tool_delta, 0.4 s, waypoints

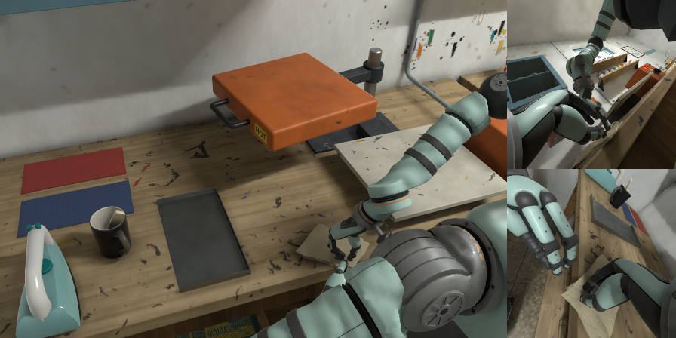R 200 812 725, 16 98 -6, -93 17 33, 5, tips 12 30 104, 18 48 105, 4 48 105. L 189 797 654, 38 50 78, -21 87 -45, 12, tips 13 -27 104, 18 -52 106, 4 -52 105. Camera 832, -1 61 79, 100 1 0

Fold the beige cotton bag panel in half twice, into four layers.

R497505484500500499495t500503500i500495500m500496500 L500500501500500500506t500503500i500497500m500497500
